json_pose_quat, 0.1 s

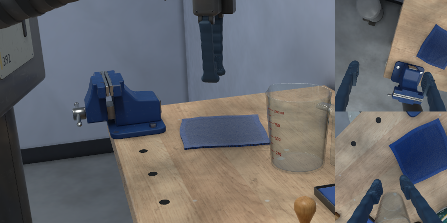R 470 77 1056, -1 0 -100, 22 98 0, 35. L 357 426 1186, 0 -1 -100, 38 -92 1, 124. Camera 503 -983 1336, -11 94 -32, 99 10 -7
{"right": {"position": [0.470, 0.077, 1.056], "rotation": [0.003, -0.111, -0.994, 0.001], "gripper": 0.035}, "left": {"position": [0.357, 0.426, 1.186], "rotation": [0.004, 0.981, 0.194, 0.000], "gripper": 0.124}}

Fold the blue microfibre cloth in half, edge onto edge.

{"right": {"position": [0.490, 0.105, 1.042], "rotation": [-0.001, -0.218, -0.976, -0.002]}, "left": {"position": [0.357, 0.427, 1.186], "rotation": [0.001, 0.981, 0.194, 0.000]}}
